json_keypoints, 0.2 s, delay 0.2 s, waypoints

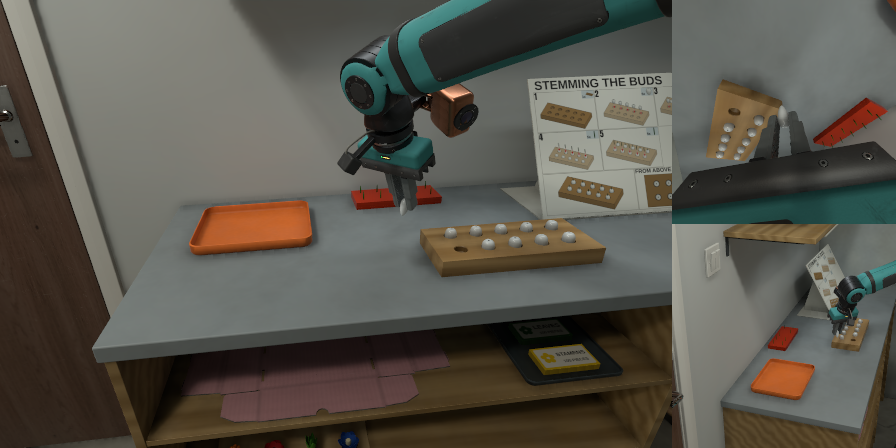R 637 44 893, 15 -34 -93, 92 39 1, 15. Camera 107 411 1155, 82 -37 -43, -42 -91 -3
{"arm": {"points": [619.1, 84.2, 1004.3, 621.6, 37.0, 892.6, 653.4, 50.5, 892.9]}}

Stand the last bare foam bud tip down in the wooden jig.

{"arm": {"points": [510.0, 53.9, 960.3, 546.6, -21.6, 872.9, 572.9, -1.6, 872.8]}}
